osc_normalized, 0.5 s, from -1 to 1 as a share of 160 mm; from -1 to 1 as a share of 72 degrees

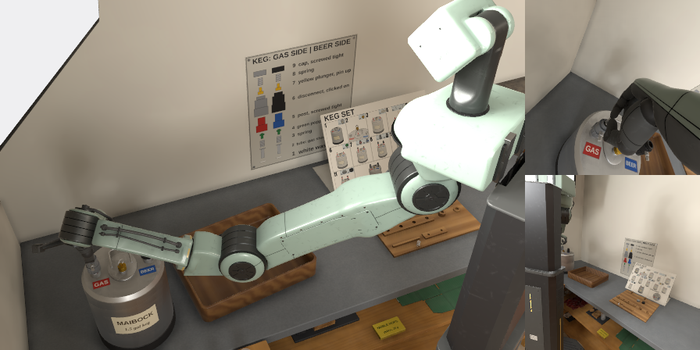R 732 378 1083, 9 -3 -100, 79 -60 10, 0, tips 23 44 129, 24 67 131, 8 53 81, -13 50 72. Base. Camera -234 819 2115, 51 -58 -64, -76 -64 -3

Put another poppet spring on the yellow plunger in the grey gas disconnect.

[0.000, 0.002, -0.078, 0.000, 0.000, 0.000, 1.00, 0.000, 0.000, 0.000, 0.000, 0.000, 0.000, 0.000, 0.000, 0.000, 0.000, 0.000, 0.000, 0.000, 0.000, 0.000]
